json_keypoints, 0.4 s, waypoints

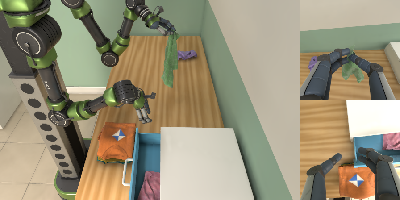R 448 -192 988, 37 0 -93, -2 -100 -1, 40, tips 0 -29 146, 12 28 147, -12 28 147. L 562 178 1225, 85 5 -53, -5 -98 -17, 0, tips 0 5 141, 12 -8 145, -12 -7 144. Base. Camera 492 -933 1765, -3 74 -67, 100 3 -1
{"right": {"points": [404.2, -192.0, 1099.1, 449.2, -161.6, 988.0, 447.8, -221.8, 987.2], "thumb": [0.0, -29.3, 145.6], "index": [11.5, 28.0, 146.9], "middle": [-11.5, 28.0, 146.6]}, "left": {"points": [460.1, 171.9, 1288.5, 561.2, 168.6, 1223.2, 562.1, 188.2, 1226.7], "thumb": [0.0, 4.8, 141.3], "index": [11.5, -8.0, 145.1], "middle": [-11.5, -6.5, 144.5]}, "base": [0.0, 0.0, 0.000]}

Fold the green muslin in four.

{"right": {"points": [404.2, -192.2, 1099.1, 449.2, -161.7, 987.9, 447.8, -221.8, 987.2], "thumb": [0.0, -28.7, 145.7], "index": [11.5, 28.1, 147.0], "middle": [-11.5, 27.8, 147.0]}, "left": {"points": [460.2, 171.7, 1288.5, 561.3, 168.4, 1223.2, 562.2, 188.1, 1226.7], "thumb": [0.0, -8.3, 134.2], "index": [11.5, 6.8, 137.9], "middle": [-11.5, 5.3, 138.4]}, "base": [0.0, 0.1, 0.000]}
